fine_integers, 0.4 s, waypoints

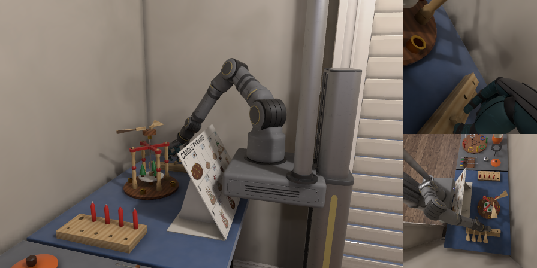R 508 -250 59, 0 -24 -97, 100 0 0, 10, tips 13 23 104, 13 56 105, 6 36 62. Base. Camera -5 1032 537, 27 -93 -25, -96 -28 0
50758,-24983,5852,20869,20936,-2534,1011,1259,2326,10408,1295,5557,10548,560,3636,6192,0,0,0

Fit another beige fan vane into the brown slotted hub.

50673,-25210,4684,20869,20936,-2532,1021,1252,2417,10409,1293,5403,10546,555,3556,6157,12,-8,1
